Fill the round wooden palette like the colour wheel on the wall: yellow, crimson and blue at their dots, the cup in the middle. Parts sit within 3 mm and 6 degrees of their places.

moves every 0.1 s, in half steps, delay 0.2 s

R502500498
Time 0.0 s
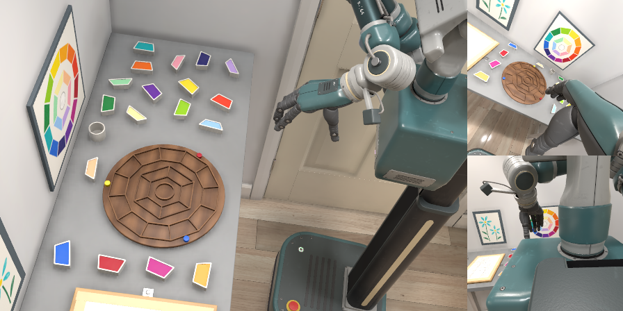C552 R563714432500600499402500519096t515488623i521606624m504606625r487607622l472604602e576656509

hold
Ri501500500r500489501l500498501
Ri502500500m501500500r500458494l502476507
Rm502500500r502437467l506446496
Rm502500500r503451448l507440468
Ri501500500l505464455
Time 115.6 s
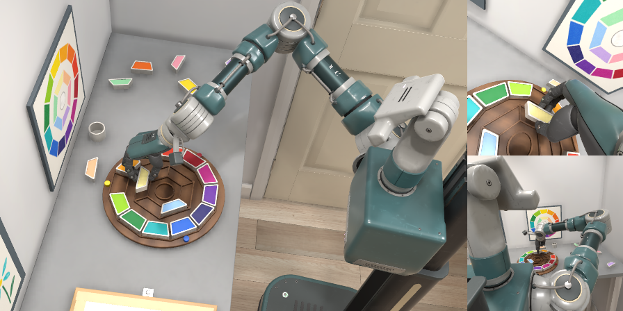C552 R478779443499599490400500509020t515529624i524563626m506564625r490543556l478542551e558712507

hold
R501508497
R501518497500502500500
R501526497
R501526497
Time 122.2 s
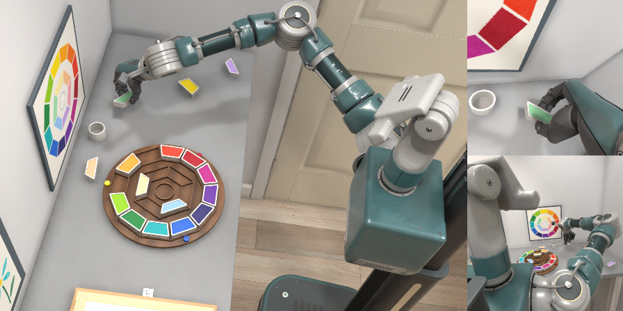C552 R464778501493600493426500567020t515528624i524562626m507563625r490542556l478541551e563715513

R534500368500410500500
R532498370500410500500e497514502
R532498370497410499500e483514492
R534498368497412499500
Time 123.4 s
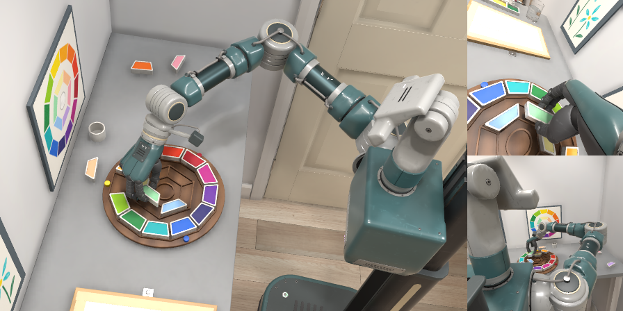C552 R482780431508599494441500419020t515528624i524562626m507563625r490543556l478542551e553727507

hold
hold
R502510499500504500500
R502520499500508500500
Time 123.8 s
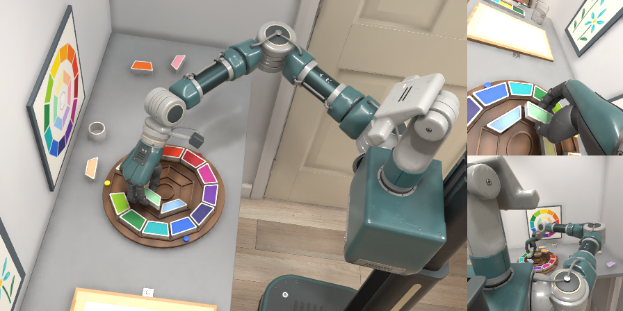C552 R482780430509599494442500418020t515528624i524563626m507563625r490543556l478542551e553727506

R502526499
R501526497
R501522497
R501514497
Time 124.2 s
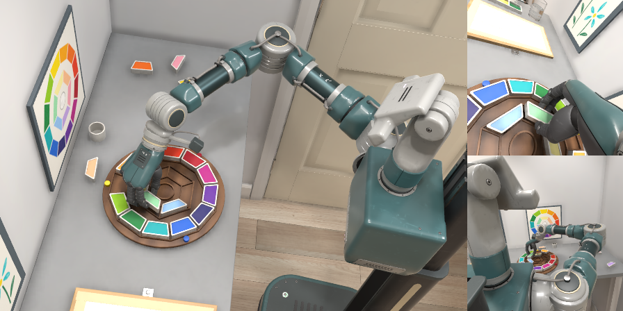C552 R482785430508599493439500420020t515528624i524563626m507563625r490543556l478542551e553729507

hold
R502502499
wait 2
R502502499t501509498i499495499m499496499
R502504499t500499500i500499500m500499500
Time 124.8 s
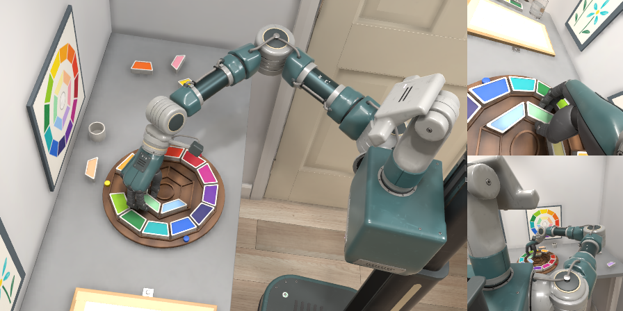C552 R482786430508599494440500420020t515528624i524563626m507563625r490543556l478542551e553730507

Ri500501500m500501500
R500500500t500498500i500501500m500502500
R502492499t500499500i500502500m500503500
R501480497t500498500i500503500m500503500
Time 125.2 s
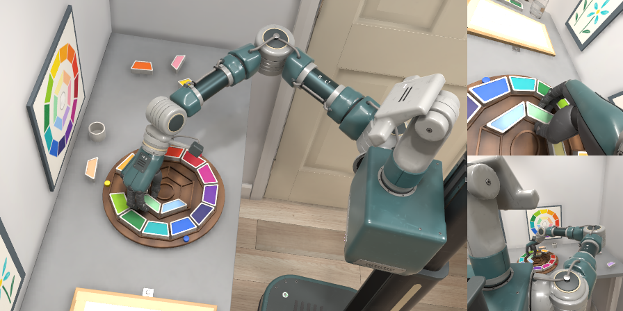C552 R482787430508599494440500420023t515526624i524564626m507564625r490543556l478542551e553730507

R502464496t500496500i500507499m500505500r500498504l500499503
R500456500500502500500t500497500e504474500
R485460510501512502500r500498507l501498506e504476500
R467472523502526503500i499501500e504478500
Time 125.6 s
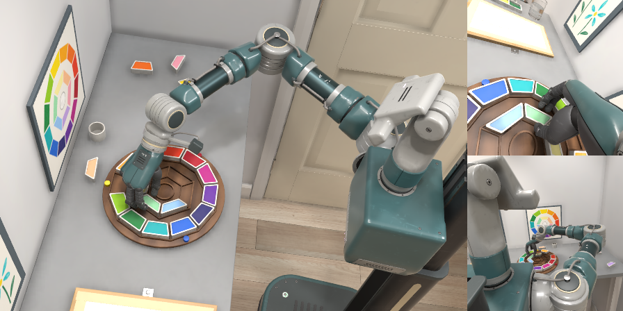C552 R482782430508599493439500420031t515523624i524569626m507569625r490542558l478541553e553727507

R444486539502546506500r500500504l500500503e503478498
R423496554503560508500r500500502l500500502e498470489
R413500564505570508500r500500502
R408502564505572508500
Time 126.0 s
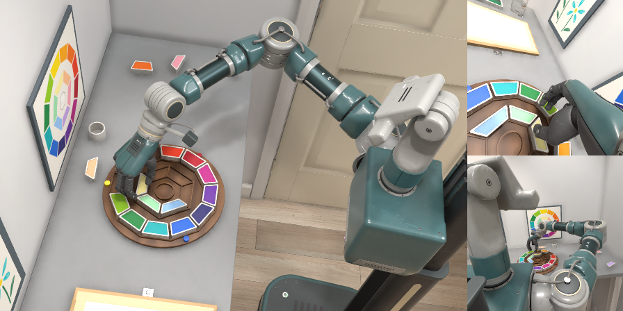C552 R473777436504600493423498437034t515522624i524572625m507571625r490540564l479540558e554722506

R411510562507570507500r500500501l500500501
R418520558507564507500
R439522542506548506500e470496457
R461518525505532504500
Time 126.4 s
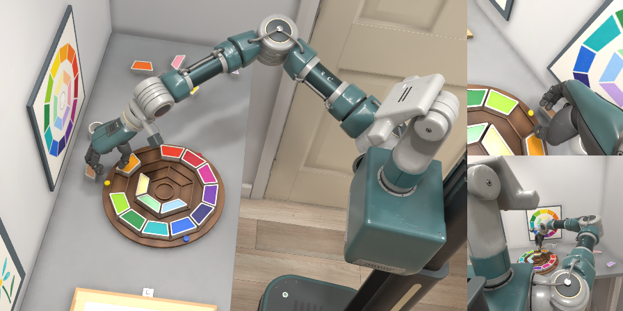C552 R454779450497600496402496480034t515522624i523572625m507571625r490540566l478539559e549718499

R483508511504516502500
R497504502
hold
hold
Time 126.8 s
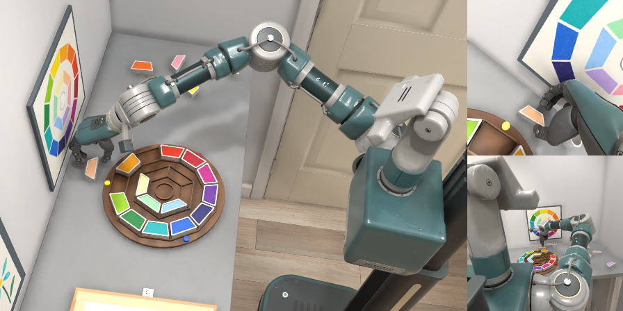C552 R447781455494600499400494500034t515522624i523572625m507571625r490540566l478539559e547717495

hold
hold
hold
R502498496
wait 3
R501508497
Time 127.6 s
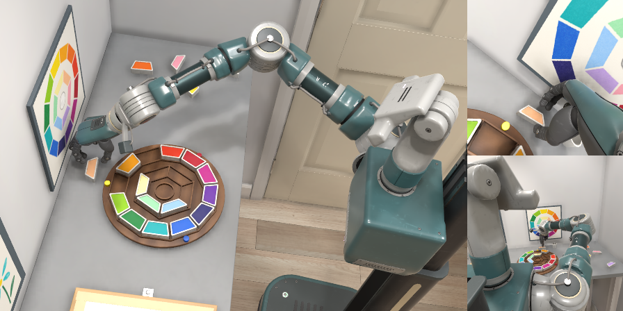C552 R447782455494600500400494500034t515522624i523572625m507571625r490540566l478539559e547717495

R496516498
R496526498
R496526498
R498526497
R499520498
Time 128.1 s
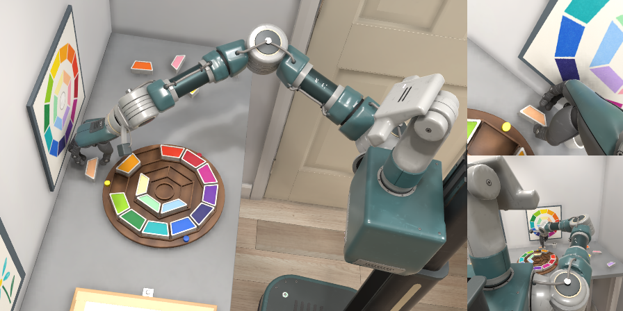C552 R446786455494600500400494500034t515522624i523572625m507571625r490540566l478539559e545720494

R502516499
R502510499
hold
hold
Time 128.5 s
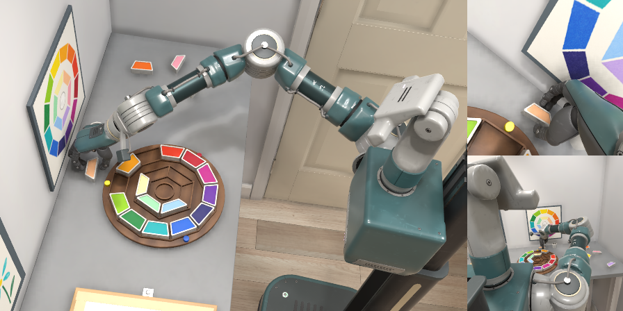C552 R446790455494600500400494500034t515522624i523572625m507571625r490540566l478539559e545722494

hold
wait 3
R502496499
hold
hold
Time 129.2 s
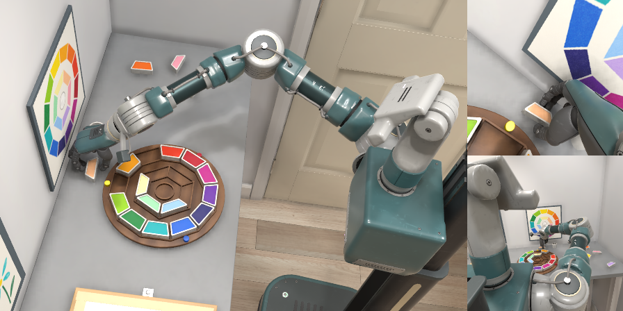C552 R446790455494600500400494500034t515522624i523572625m507571625r490540566l478539559e545722494

hold
Rt500503500i500498500m500498500
Rt500505500i500495500m500495500
hold
Rt500504500i500495500m500495500
Rt500504500i500495500m500495500
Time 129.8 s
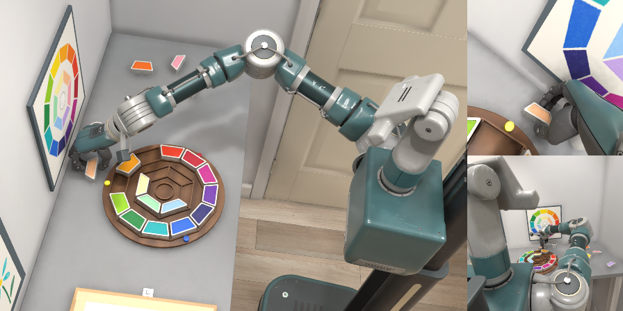C552 R446790455494600500400494500027t515526624i523568625m507568625r490540566l478539559e545722494

Rt500504500i500495500m500495500
Rt500503499i500499499m499499499
Rt501510497i499497498m499497498r500500498l501500499
Rt501516495i499494498m499494497r500500497l501500497
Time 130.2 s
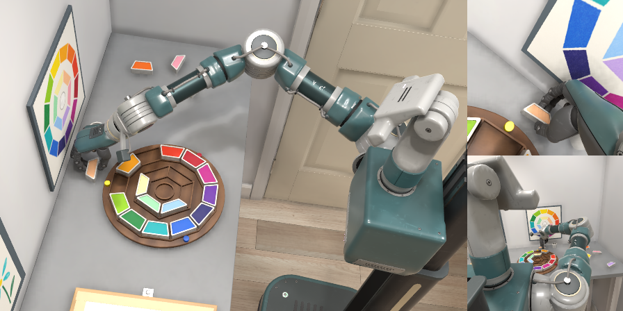C552 R446790455494600500400494500022t515527625i524564626m507564626r490540566l478539559e545722494

Rt501517495i499492498m500493497
Rm500492497r500500497l501500497
Rr500500497
Ri499492498l500500498
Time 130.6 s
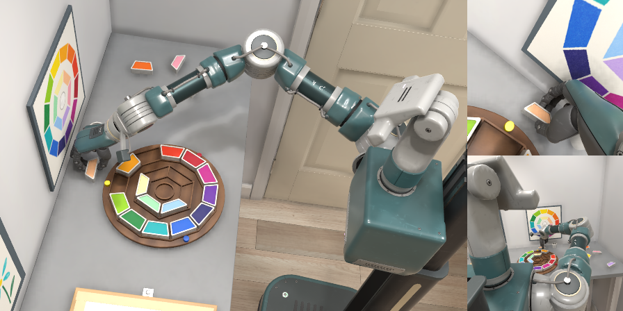C552 R446790455494600500400494500020t515529624i523565625m506564625r490540563l479540557e545722494

Rr500500497l500500498
hold
Rr499501497l500501498
R503490498
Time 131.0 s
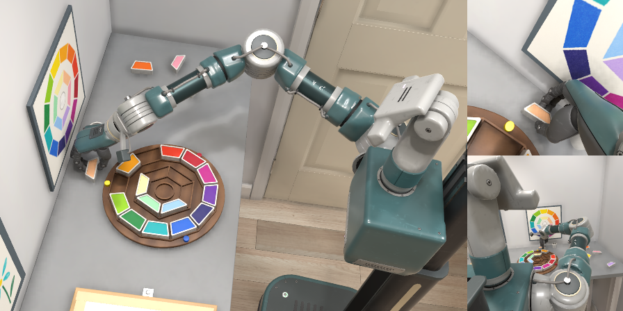C552 R446790455494600500400494500020t515529624i523564625m506564625r491540559l479540554e545722494

R508480497500496500500
R516462495500482500500r500501499l500501499
R526450495500464500500
R539448494500442500500e531504544
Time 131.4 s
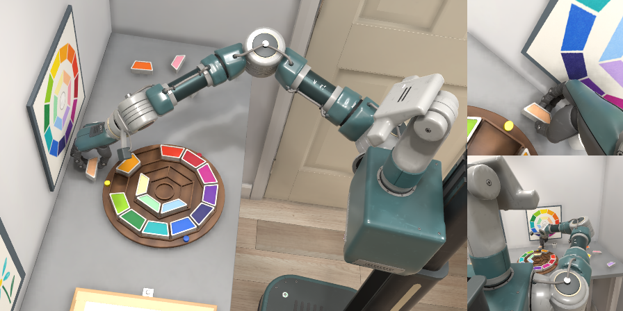C552 R447786455494600500400494495020t515529624i523564625m506564625r490541557l478541552e546721495

R552458492500424500500r500501499e531532552
R558472491498412501500e525574550
R564488492498404501500e514592536
R568496494498400501500e506570517
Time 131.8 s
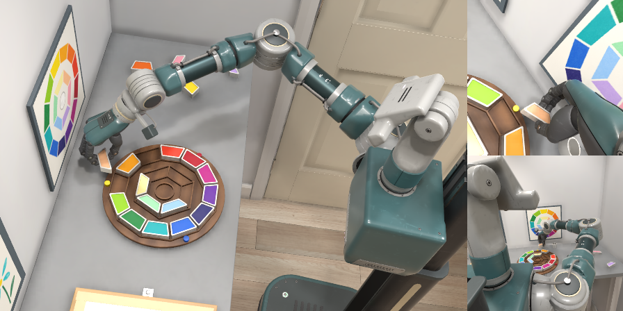C552 R455778454495600498410494456020t515529624i523564625m506564625r490542556l478542552e551722503

R569498493500398500500
R570498490500396500500
R571500488499396498500
R567504490499400498500e469514463
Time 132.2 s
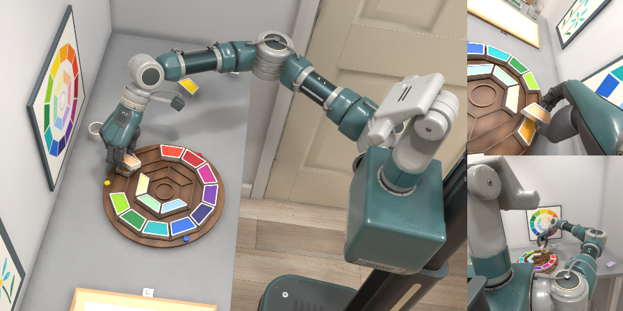C552 R470777453497600495468494405020t515529624i523564625m506564625r490542556l478542551e552737507

R563508490499408498500e471506462
R551510494501426497500e474500467
R536512493501450497500e479500475
R520510494502472499500e487500484
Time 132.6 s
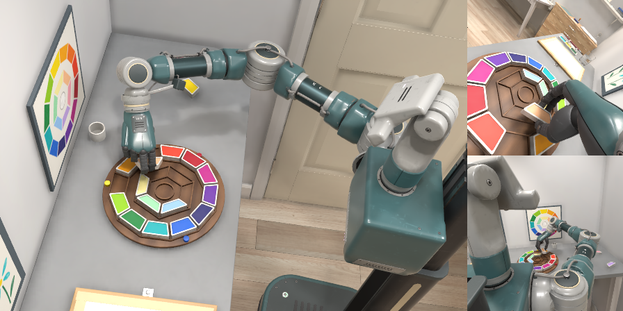C552 R482779451501600494530494405020t515529624i523564625m506564625r490542556l478542551e547739501

Re495502492
R503500498
hold
hold
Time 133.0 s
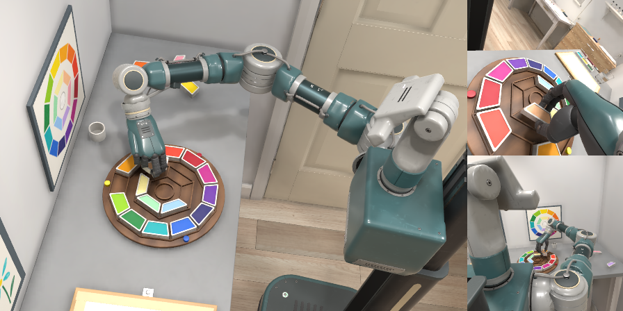C552 R484780451502600494542494409020t515529624i524564625m506564625r490542556l478542551e546739499

R502506496503498498500
R502516496507496496500
R501526494508496497500
R502530496
R502524496
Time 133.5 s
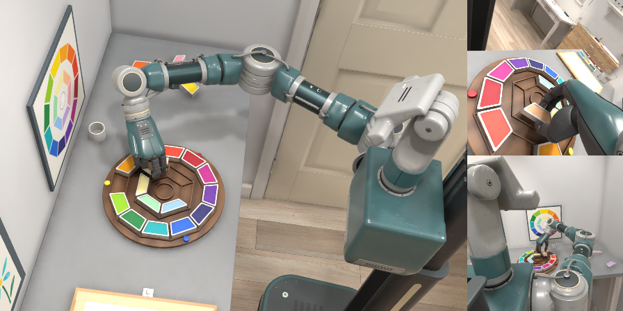C552 R484782451504600497543496410020t515529624i523564625m506564625r490542556l478542551e545740497

R503516498
R502508499
hold
hold
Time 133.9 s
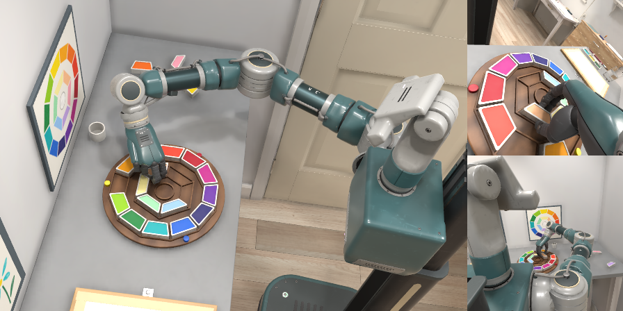C552 R484787451504600498544497410020t515529624i523564625m506564625r490542556l478542551e545742497

R502498496
Rt501514496m500493498r500501500l500500499
Rt500506498i500497499m500497499
R502500499t500499500i500501500m499500500r500499500l500500501
Rm500501500r500499500l500500501
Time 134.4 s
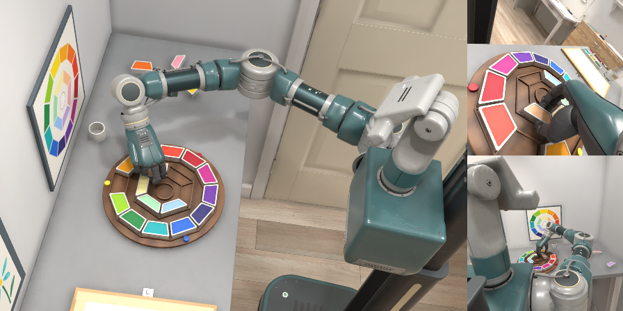C552 R484787451504600498544497410020t515529624i524564625m507564625r490543556l478542551e545742497

Rt500499500i500502500m500502500
R503492498t500498500i500502500m500502500
R503484498t500496500i500504500m500504500
R503468498t500491500i500509500m500509500r500500503l501498502
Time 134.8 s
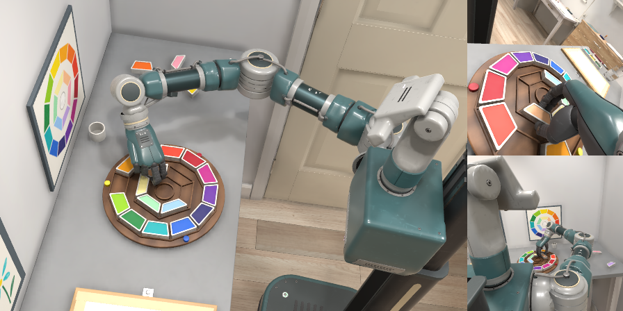C552 R484787451504600498544497410025t515527624i524567625m506566625r490542556l478541552e545742497

R502458499t500492500i500509500m500509500r500499504l501499503
R503458515500510500500t500494500r500499507l501499506
R506468534500526500500
R509482570500548500500m500501500r500499504l500499504
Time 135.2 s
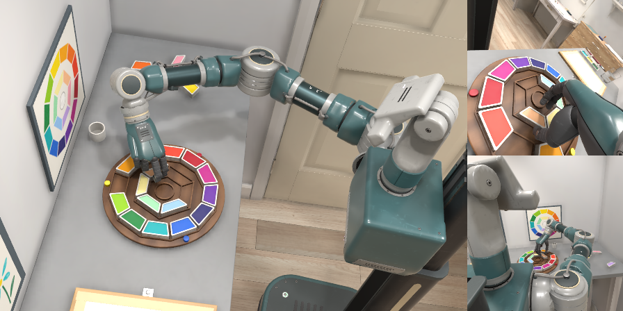C552 R484780452504600498542497409043t515518624i524576625m506576625r490541561l478540555e545739498

R513492601501566502500r500500502
R515498623501580502500r500500502
R514498629501586502500
R514498629501588502500
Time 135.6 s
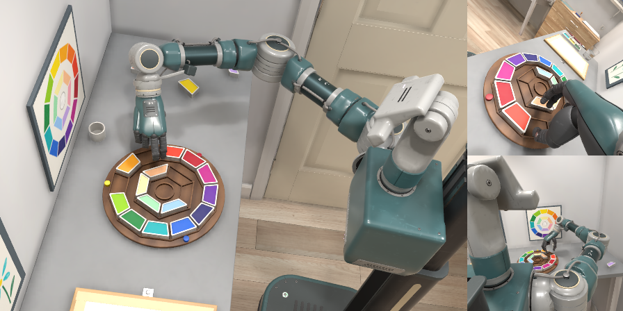C552 R486777471502600497500497400045t515517624i524577625m506577625r490540565l478539559e560739515

R514500629503588501500
R514500629502588499500
R513500630502588499500
R513500630502588499500
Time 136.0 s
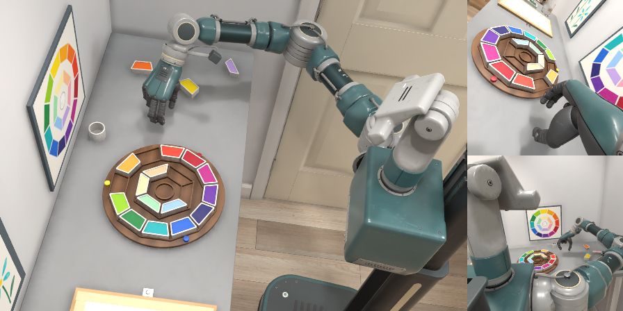C552 R489777499500600497441498419045t515517624i524577625m506577625r490540566l478539559e581740528

R514498632503588501500
R512498630502588499500
R512500630502588499500
R510508627503586498500
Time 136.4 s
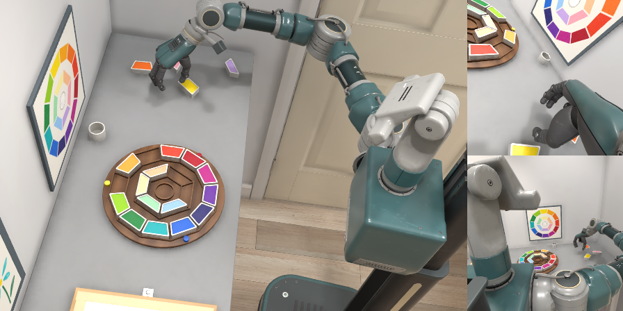C552 R491777523499600498408499462045t515517624i524577625m506577625r490540566l478539559e592739533

R509516618503580498500
R509520592502562499500
R506518561502542499500
R505512530502522499500
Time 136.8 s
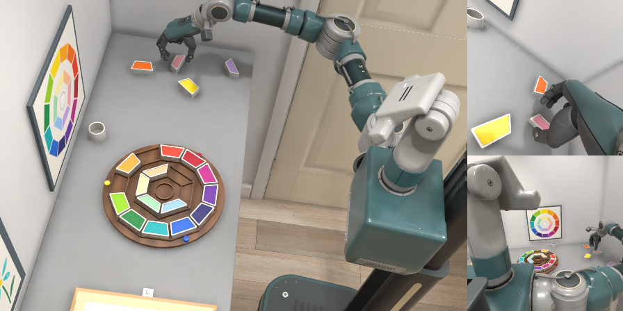C552 R493780551500600499403500523045t515517624i524577625m506577625r490540566l478539559e599739534

hold
R502500499
hold
Rt500501500i500499500m500499500
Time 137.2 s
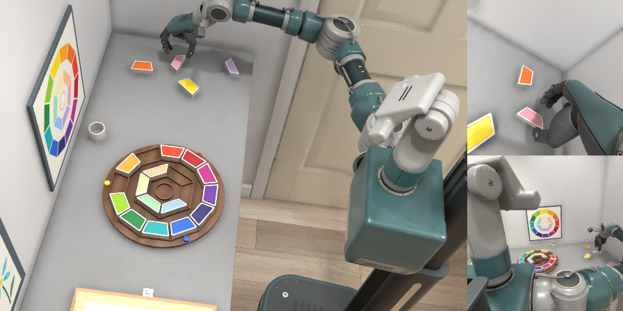C552 R494782555500600500405500533045t515517624i524577625m506577625r490540566l478539559e599739534

R502504496500502500500t500505500i500495500m500495500
R501512494
R502522496500500500500t500504500i500495500m500495500
R501526497t500504500i500495500m500495500
R501526497i500495500m500495500
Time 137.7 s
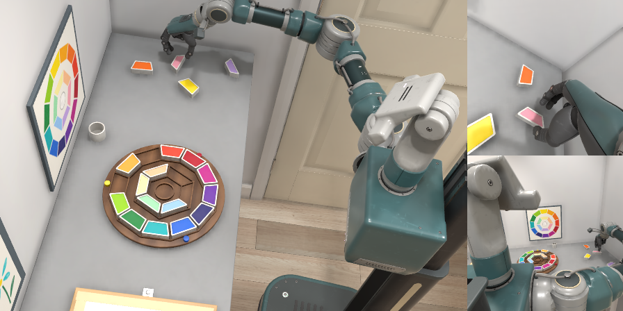C552 R494783555500600500406500533037t515520624i524573625m506573625r490540566l478539559e599740534

R502524496t500503500i500495500m500495500
R502516496t500504500i500495500m500495500
R502510496t500504500i500495500m500495500
Rt500504500i500495500m500495500
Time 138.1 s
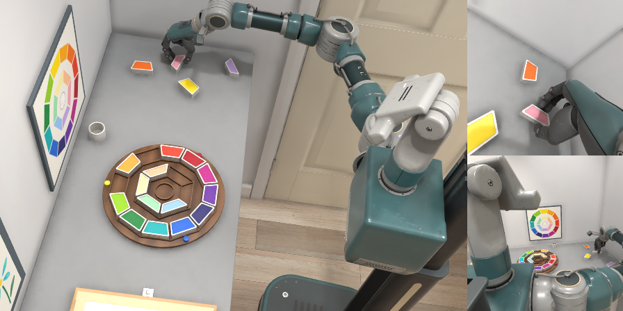C552 R494789555500600500406500533026t515525624i524566625m506566625r490540566l478539559e599742534

Rt500501500i500499500m500499500
R502500499t501508498i499497499m500497498r500500499l501500499
Rt501515496i499494498m500494497r500500497l501500497
Rt502517495i499492497m500492496
Rm499493497r500500497l501500497
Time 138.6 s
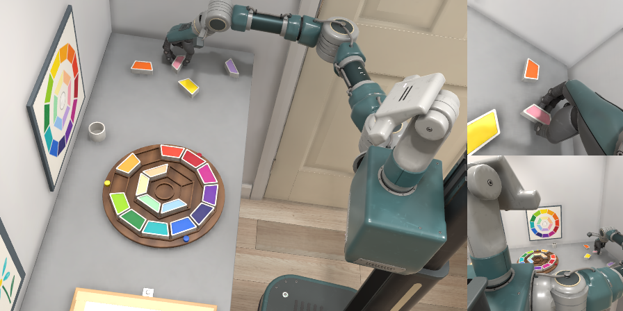C552 R494790555500600500406500533021t515527624i524563625m506563625r490540565l479539559e599742534

Rt501517495i499492497m499492497r500500497
R502492496l500501498
R502484496r500500497l500500498
R501466480500494500500
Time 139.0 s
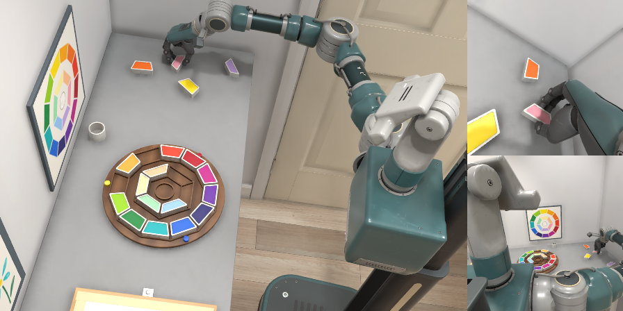C552 R494790555500600500406500533020t515528624i524563625m506563625r491540561l479539555e599742534

R503448457500486500500r499501497l500501498
R504442426501474502500
R507450396501464502500
R507468374500456500500r500501498l500501499
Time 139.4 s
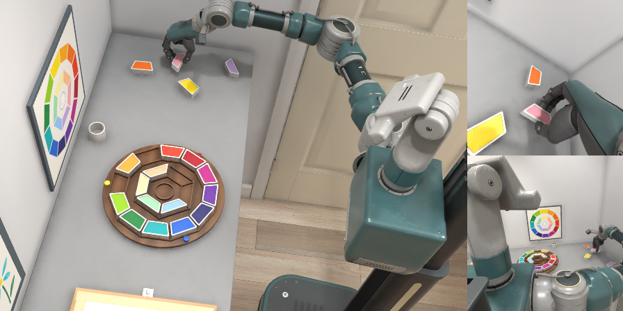C552 R494782547500600500403500524020t515528624i524563625m506563625r490541558l479540552e600740535

R506482365499452498500e496494500
R506494365500450500500e488496500
R505498364500452500500e483500496
R508500364500452500500e475504495
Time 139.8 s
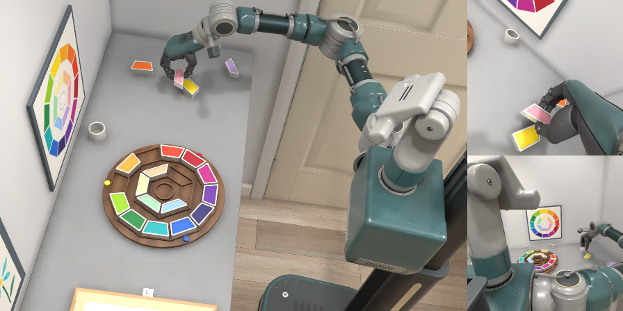C552 R495777521500600500400500491020t515528624i524563625m506563625r490542556l478541551e600739535

R508498364499452498500e467502493
R506500363499452498500e457502489
R506500363500452500500e451504487
R506500365498452501500e446504483
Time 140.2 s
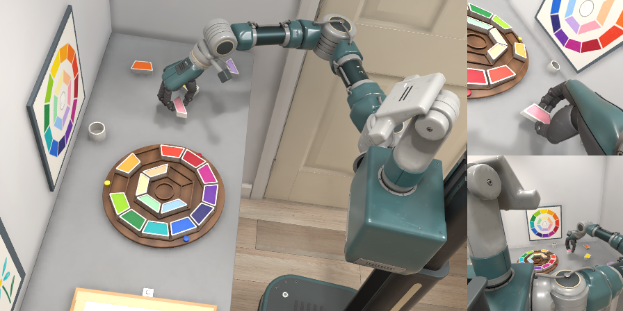C552 R496777493500600500409500459020t515528624i524563625m506563625r490542556l478541551e593739533

R507498367498452501500
R507500371499454498500
R506506377500456500500
R505510404500466500500
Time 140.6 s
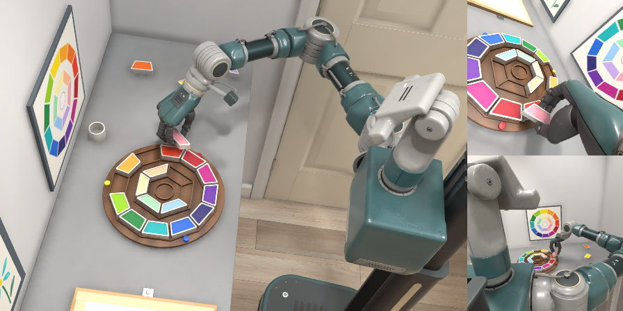C552 R497778466500600500428500430020t515528624i524563625m506563625r490542556l478541551e581740528

R504510436498478501500
R503506467497488499500
hold
R501500497500500500500
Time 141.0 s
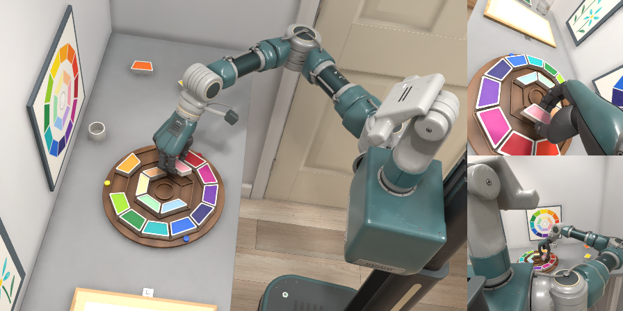C552 R497780452500600500442500419020t515528624i524563625m506563625r490542556l478541551e573742524

hold
hold
R503504498e504498502
R503514498e504502502
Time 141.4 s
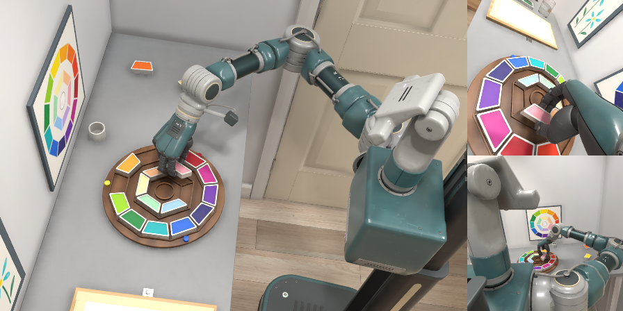C552 R497780451500600500442500418020t515528624i524563625m506563625r490542556l478541551e572742524

R503524498e504506502
R502530499
R502524499
R501516497
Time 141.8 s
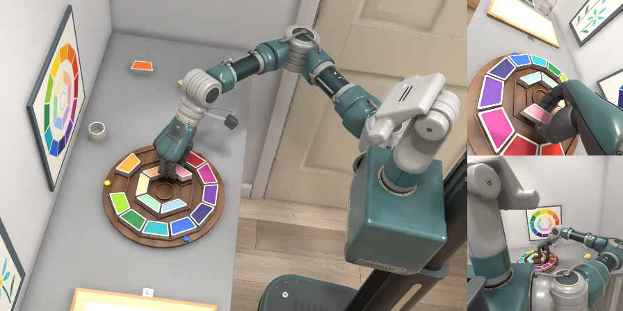C552 R498784451500600500442500418020t515528624i524563625m506563625r490542556l478541551e572743524

hold
R501502497
hold
hold
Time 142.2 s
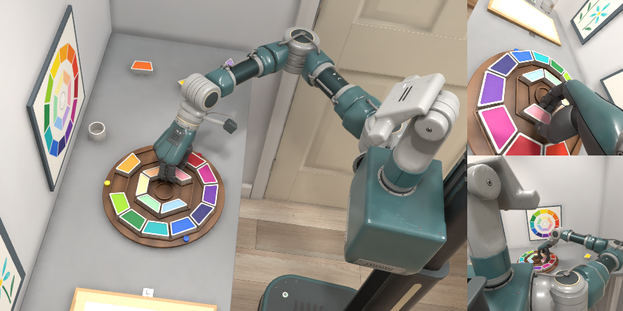C552 R498787451500600500442500418020t515528624i524563625m506563625r490542556l478541551e572744524

Rt502515496i499492498r500501500
R502500499t501507498i499497499m500497499
Rt500499500i500501500m500501500r500499500
Rr500499500
R501490497t500499500i500502500m500502500
R503480498t500498500i500502500m500502500
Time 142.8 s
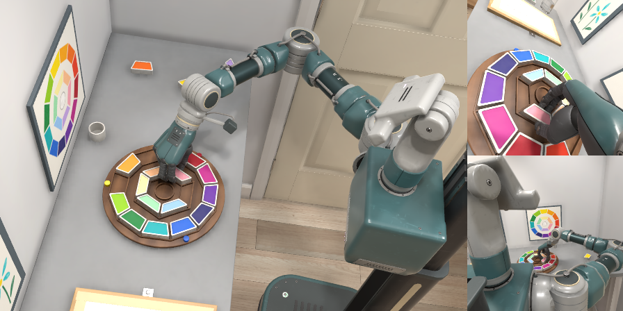C552 R498787451500600500442500418023t515526624i524564625m506564625r490542556l478541551e573744524

R503464498t500496500i500504500m500504500
R504456502t500491500i500510500m500510500r500499504l500499501
R509462521501504502500t500493500i500510500m500510500l500498505
R518474543502508503500m500507500r500499507l500499504
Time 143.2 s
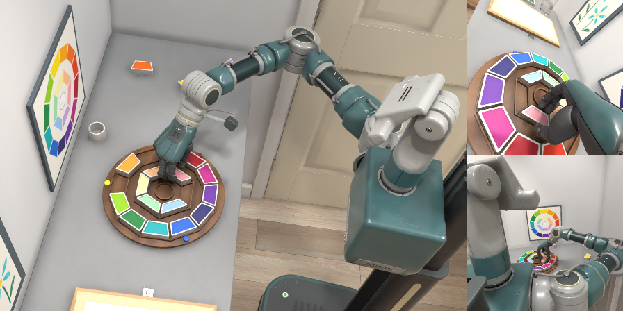C552 R498782451500600500442500418029t515523624i524568625m506568625r490541557l478541551e573742524

R531488578504514502500
R540494603505518504500r500500504l500500502e594494542
R546500620506522506500e606494539
R549500623506522506500r500500502e612496533
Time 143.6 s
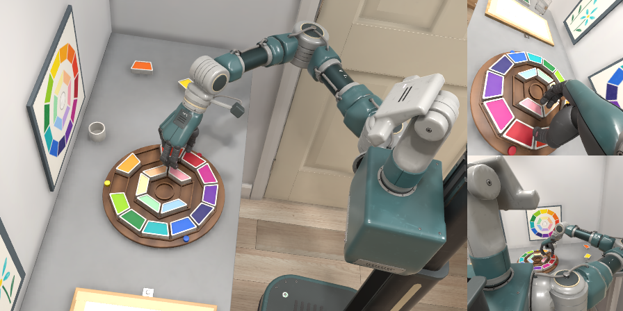C552 R502777463498600502436500423044t515517624i524576625m506576625r490540564l478540556e585741530

R547500624505522504500l501500502e609496525
R545500625505522504500
R545498625508522505500
R547500624508522505500l500500501
